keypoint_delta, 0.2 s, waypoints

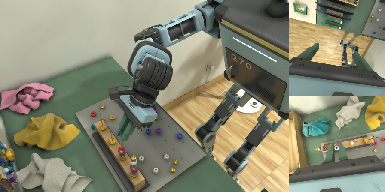R -62 540 371, -43 86 -29, -57 0 82, 14. L 391 390 252, 0 100 0, -57 0 82, 110. Base. Camera 743, 0 72 70, 100 0 0

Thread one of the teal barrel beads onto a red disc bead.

R492509495496500506505501494 L500500500 B500500500
